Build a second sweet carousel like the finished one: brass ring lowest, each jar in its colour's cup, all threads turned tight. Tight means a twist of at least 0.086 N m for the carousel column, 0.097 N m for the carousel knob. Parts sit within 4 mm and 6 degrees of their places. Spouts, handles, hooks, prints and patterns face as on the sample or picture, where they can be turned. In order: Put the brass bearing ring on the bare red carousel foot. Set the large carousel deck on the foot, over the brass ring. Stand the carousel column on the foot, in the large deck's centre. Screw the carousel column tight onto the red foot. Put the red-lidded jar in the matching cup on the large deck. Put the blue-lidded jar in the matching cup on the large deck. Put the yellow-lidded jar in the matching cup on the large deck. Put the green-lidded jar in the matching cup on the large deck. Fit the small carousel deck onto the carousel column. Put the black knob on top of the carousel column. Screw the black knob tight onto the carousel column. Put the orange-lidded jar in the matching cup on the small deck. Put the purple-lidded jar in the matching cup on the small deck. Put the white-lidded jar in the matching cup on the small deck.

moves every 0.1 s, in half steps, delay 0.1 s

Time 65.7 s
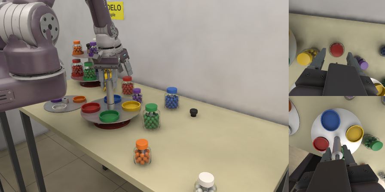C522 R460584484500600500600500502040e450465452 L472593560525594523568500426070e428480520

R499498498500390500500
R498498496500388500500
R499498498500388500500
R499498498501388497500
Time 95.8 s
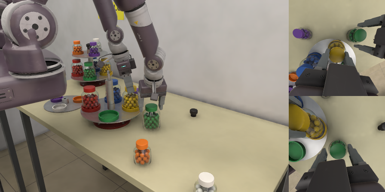C522 R501602468493594534598500521069e476488428 L482589486520598502510500401046e442468481

hold
hold
R497498499500500500460 L495504504502500499511
R499498498500500500460
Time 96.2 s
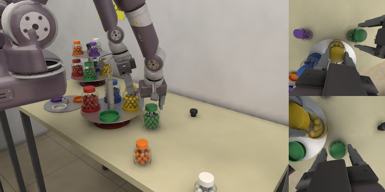C522 R502602468493594534598500521069e476488428 L482589486520598502511500401046e442468482

R499498498500500500460 L497500504
R498498501499500498490
R497498499499500498490 L498494501
R497498499500500500490 L498482501
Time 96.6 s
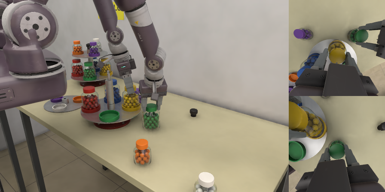C522 R502602468493594534598500521046e476488428 L482589487521598502511500401057e442469482

R497496499 L496466502
R498484501 L486446509498498501500
R498468501 L476436520499492503500
R496444500 L464444532499480507500
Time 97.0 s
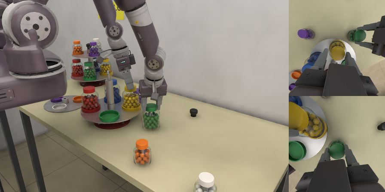C522 R502601468493594534598500521046e476487427 L481583488520598502511500401057e438463482

R492424497500498500500 L454460543499470512500
R483406488500486500500 L446478549497464512500
R472400478500474500500 L443490553496462511500
R449418457500466500500 L443500553496462511500
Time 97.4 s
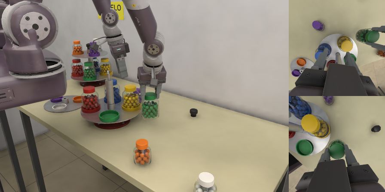C522 R500587467492594533597500524046e472475424 L472574496514599504529500404057e431456486

R427446443500462500500 L441506554496462511500
R406476449498462501500e455462475 L441510554497462508500e494502520
R393492468498462501500 L440512552496460506500
R388500501499462503500e467480513 L440512550496460506500e490502522
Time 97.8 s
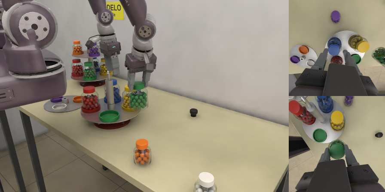C522 R487575457485594530588499548046e462464417 L461575506506600504554500416057e428455493

R393504530499462503500 L436512547498462505500
R411514541501468502500 L435512546499462503500
R431522537501474502500 L433512540498460501500
R458524519501484502500 L430512535498460501500
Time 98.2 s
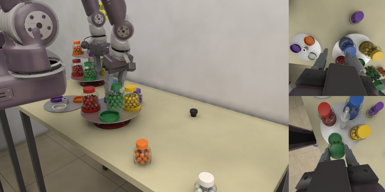C522 R466576461477594525573500568046e455462421 L448578516502600502575500434057e423456501

R481522507500492500500 L428512531499462503500
R494516501 L427512527499462503500
L428512525501462502500
L426510521500460500500
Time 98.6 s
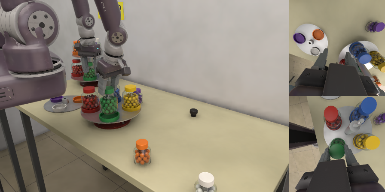C522 R461581464475594523568500574046e455465425 L434581523501600501591500458057e417456509

L424510518500460500500e468502535
Re509494509 L424512516503462501500e459510526
L424518516503462501500
L427522514500460500500
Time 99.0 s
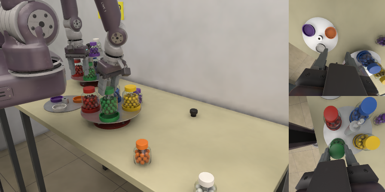C522 R461581464475594523568500574046e456465426 L418583527501600502599500485057e410457516

L429526513500460500500
L435536513501462502500
L443546511501462502500
L453554509498460501500
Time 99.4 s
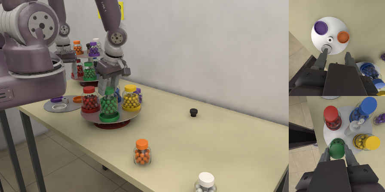C522 R461581464475594523568500574046e456465426 L404590530500600502599499513057e399463518

L466562507498462501500
L478562506500466500500
L489554501500470500500
L495544498500480500500
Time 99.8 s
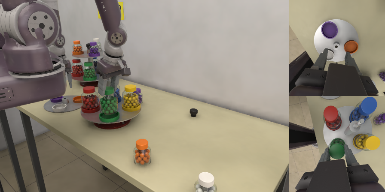C522 R461581464475594523568500574046e456465426 L396603531500600500592500539057e393476521

L499532498500490500500
L500518500
hold
hold
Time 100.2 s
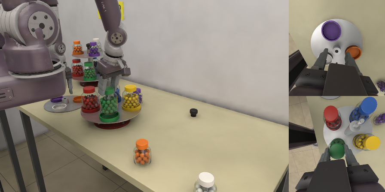C522 R461581464475594523568500574046e456465426 L396610531500600500588500548057e393483522

hold
hold
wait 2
R500498496 L500500496
hold
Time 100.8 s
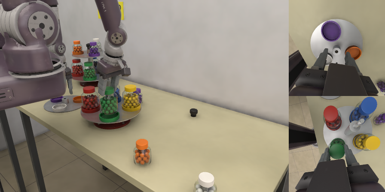C522 R461581464475594523568500574046e456465426 L396610531500600500588500548057e393484522

R500498496 L501498497
hold
hold
R498508501 L500510496500500500487
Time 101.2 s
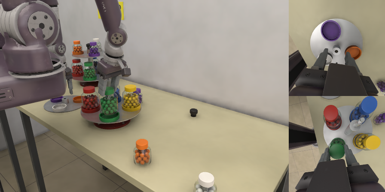C522 R461581463475594523568500574046e456465426 L396611531500600500588500548057e393484522

R496516502 L501522493
R496522500 L502532495
R497522499 L501538497
R499520498 L499534498
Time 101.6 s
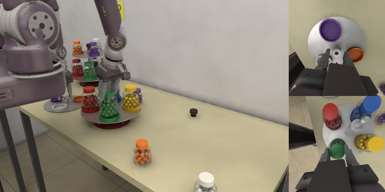C522 R460585464475594523568500574046e457467427 L396616530500600500588500548044e394488522

R499516498 L499522498
R498508496 L499510498
hold
R500502496500500500500
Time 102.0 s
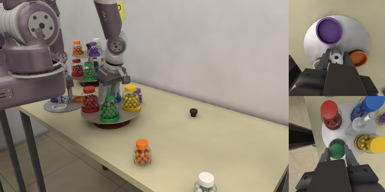C522 R460588464475594523568500574046e457470428 L396621530500600500588500548044e394494522

hold
hold
R499504498499500498511 L499498498500500500460
L499498498500500500460
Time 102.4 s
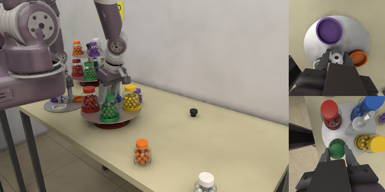C522 R460588464474594524568500574046e457470428 L396621530500600500588500548041e394494522

L499498498500500500469
hold
R498496496
R498482496
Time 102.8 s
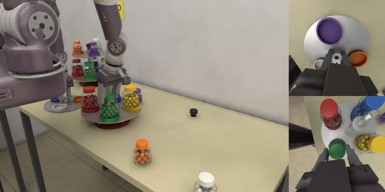C522 R461589464475594523568500574057e457471428 L396621530500600500588500548030e394494522

R502466499 L499496498
R515450504500502500500 L499486498
R532444507500506500500 L501472497
R550458512498520501500 L501454497
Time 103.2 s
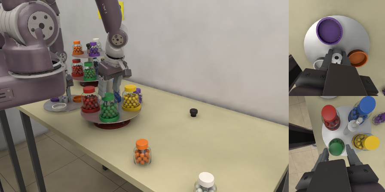C522 R463581465476594524569499573057e456466426 L396619530500600500588500548030e394493522

R563482517498532501500 L500438496
R569500521500538500500 L505422496500508500500
R571510520500538500500 L509410496500518500500
R570518518499538498500 L518402492500528500500
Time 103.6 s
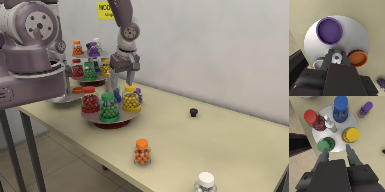C522 R476578469481594528583500556057e461464426 L397605530500600500589500545030e394481521

R568520517499538498500 L526402490500534500500
R560522516499538498500 L535412486498536501500
R555520514501534497500 L542424485498534501500
R548518513501528497500 L543442484500528500500
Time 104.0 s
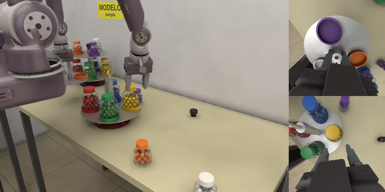C522 R489582473489595531595501532057e468468429 L403586529500600500597500522030e398461520

R537514509501522497500 L537460485500522500500
R527512505500518500500 L533472485500518500500
R524508504500516500500 L531478486499516498500
R527508505499516498500 L533478487499516498500
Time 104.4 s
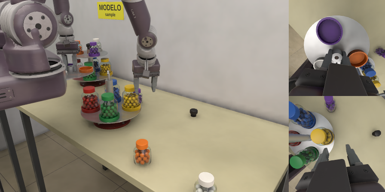C522 R497586475494595532599501517057e472472431 L411577527499600501600501507030e404451516

R537514509499522498500 L549472482499522498500
R551522514500530500500 L571464473499530498500
R561526513500536500500 L586456462500536500500
R567526515499538498500 L589454454500540500500
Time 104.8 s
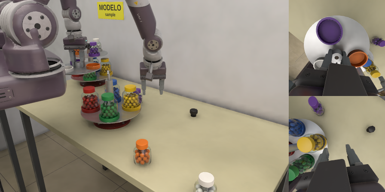C522 R506590478500595532600501498057e476476434 L423571523500600500599500489030e409447509

R565524516499540498500 L583454446499540498500
R565524516500540500500 L578454440497540499500
R563524517502540499500 L570454432497538499500
R565526516499538498500 L563456427499538498500
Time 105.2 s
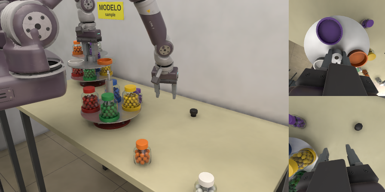C522 R520595482508595529596501470057e483483438 L440562512499600500592501461030e412443496

R565526516499538498500 L560458419499540498500
R564526514500538500500 L556462417497540499500
R562526515500540500500 L552472418497538499500
R563524517499540498500 L548488423499534498500
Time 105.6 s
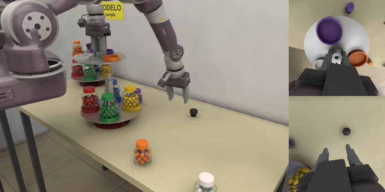C522 R533601486516596525584501445057e489491442 L453554496500600500577500437030e413440485

R559522517499536498500 L538512438499530498500
R552520513500532500500 L523532460500524500500
R540516510502526499500 L511538482500518500500
R527510505501518497500 L504530494499514498500
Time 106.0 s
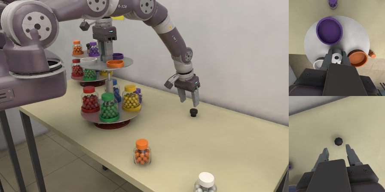C522 R545607489521596520567501426057e492503445 L460558485499600501563501423030e418443479

R514504502499510498500 L497518499499536498500
L496504500500576500500
L496498500503604501500
L498496501503610501500
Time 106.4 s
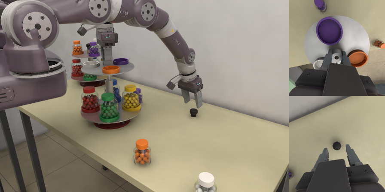C522 R548608490523596518562500422057e493508445 L460562484500600500529500404030e422445480

R500498500 L498498501500612500500
L498498501500612500500
L497498499502612499500
L499496498502612499500
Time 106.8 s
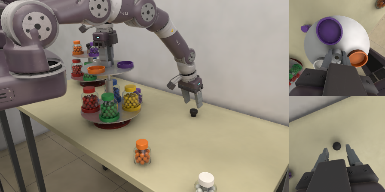C522 R549608490523596518563500422057e493509445 L460562485500600500450500413030e422445480

L497496499502614499500
L497498499502614499500
L497498499502584499500
R497498499 L497498499500540500500
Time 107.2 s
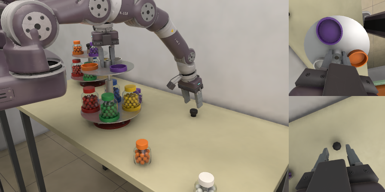C522 R549608490523596518563500422057e493509445 L460562484500600500403500477030e422445480

hold
hold
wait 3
R496496500
hold
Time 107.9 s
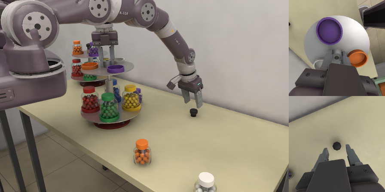C522 R549608490523596518563500422057e493508445 L460562484500600500401500486030e422445480

L496498502500502500500
hold
hold
R498500501500500500494 L499498498
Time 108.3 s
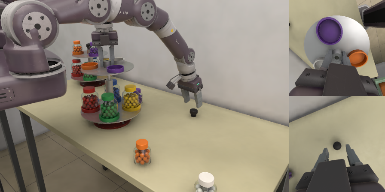C522 R548608490523596518563500422057e493508445 L460562485500600500401500487030e422445480

R498510501 L499506498
R500520500 L498516501
R501534502 L498522501
R502542504 L498524501
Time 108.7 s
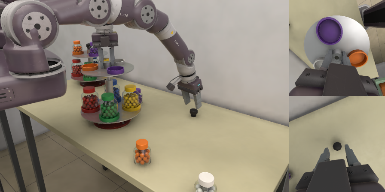C522 R548610490523596518563500422051e493511445 L460564485500600500401500487030e423447480

R502536504 L497522499
R501522502 L497518499
R500510500 L497508499
hold
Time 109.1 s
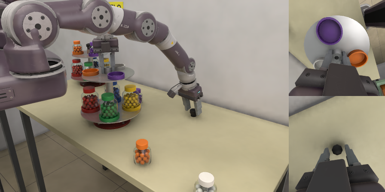C522 R549618491523596518563500422051e493520445 L460569485500600500401500487030e427449481

L497498499
R497496499
L497500499
L499510498
L499522498
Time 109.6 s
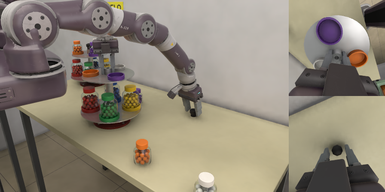C522 R549618491523596518563500422051e493521445 L460570485500600500401500487030e427450481

L497526499
L497522499
hold
hold
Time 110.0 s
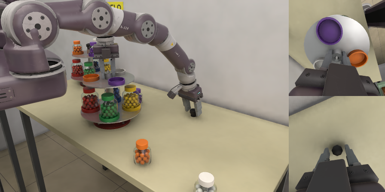C522 R549618491523596518563500422051e493521445 L460575485500600500401500487030e431453481

R497496499500500500460 L497502499502500499514
R497498499500500500460
R497498499500500500468
hold
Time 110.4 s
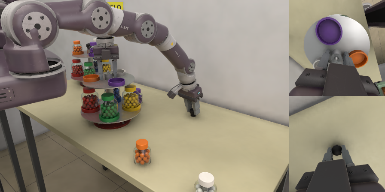C522 R549618491523596518563500422031e493521445 L460575485500600500401500487044e431454481

L498496501
L498484501
R497494499 L497470504
R497484499 L493458519
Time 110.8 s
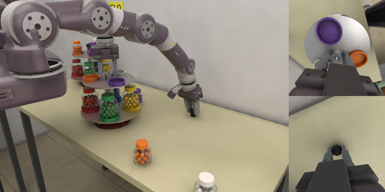C522 R549618491523596518563500422031e493521445 L460574485500600500401500487044e431453481

R497468499 L487454539500498500500
R495446498 L481466568500496500500
R488426499500500500500 L479486592500496500500
R473410499500498500500 L486502602501496502500
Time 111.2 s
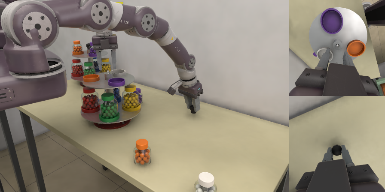C522 R549612491523596519563500422031e493514446 L458566493500600500401500485044e424448485

R457402498500494500500 L497510603501496502500
R438404496498490501500 L520512599502496499500
R424412493499490503500 L541512593502496499500
R411422493499490503500 L559514583503496501500
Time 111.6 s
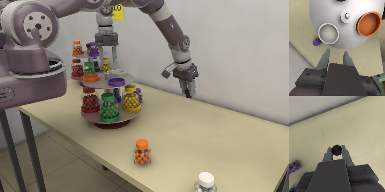C522 R541593490523595520566500425031e489491445 L458568514500600499402500482044e424451497

R404432494499490503500 L567516573503496501500
R397442493498488501500 L562524557504496498500
R393448493498488501500 L551530543
R391450493499490503500 L532532525502498499500
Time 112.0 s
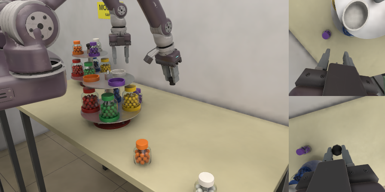C522 R523579489522595521571500430031e477472443 L471571529499600499402499480044e431461506

R391452493499490503500 L513526509
R390454492499490503500e439440488 L503516501e509516505
R390452492499488503500 L499506498501500497500
R390452492499488503500
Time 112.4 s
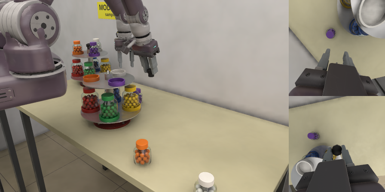C522 R500569488520595523576500435031e464458440 L475577533499600500402499479044e435467509

R390454492498488501500 L499498498
R393454493500490500500
R395456493501490502500
R406460493499490503500
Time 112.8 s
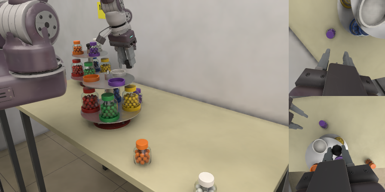C522 R479559486518595524581499441031e450448434 L475577533500600500402500479044e435467509

R421468495499492503500
R443478496
R463486495501496502500
R480492496
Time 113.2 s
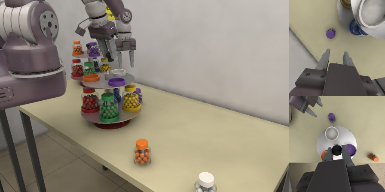C522 R463552485517595525584500445031e441443428 L475577533500600500402500479044e435467509

hold
R497498499
R497498499
hold
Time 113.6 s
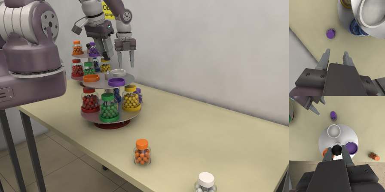C522 R461551485516595525584500446031e440442427 L475577533500600500402500479044e435467509

hold
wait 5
L501498497
hold
hold
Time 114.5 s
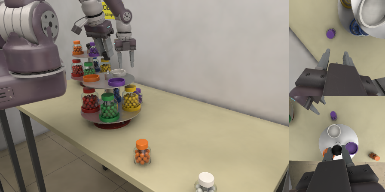C522 R460551485516595525584500446031e440442427 L475577533500600500402500479044e435467509

hold
R498510496
R498524496
R499536498
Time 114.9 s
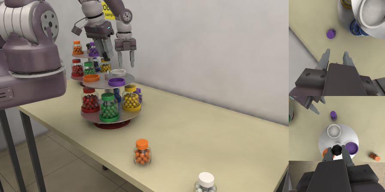C522 R460553485516595525584500446031e440443428 L475577533500600500402500479044e435468509

R500542500500500500500
R499540498
R498530496
R498520496
